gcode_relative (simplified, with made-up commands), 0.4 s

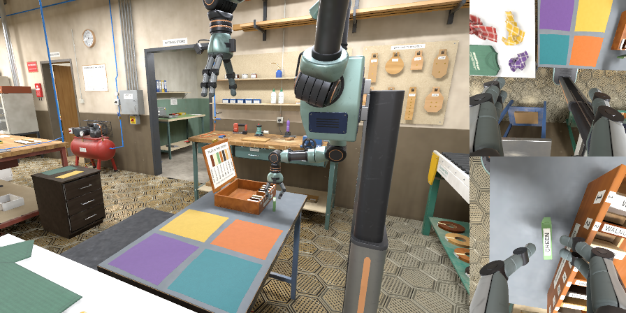R 357 -365 877, 0 0 -100, 95 31 0, 37, tips 0 -28 145, 12 27 147, -12 26 146. L 315 327 1462, 0 0 -100, 0 -100 0, 126, tips 0 75 145, 12 -74 147, -12 -74 147. Base. Camera -45 986 1458, 42 -87 -24, -90 -44 0

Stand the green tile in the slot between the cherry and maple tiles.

T1 G91 G1 X-0.8 Y0.3 Z-17.5 A0.0 B0.0 C0.0 S37.4
T1 M100 (middle) 0.0 -0.3 0.9
T2 G91 G1 X-0.6 Y0.2 Z0.1
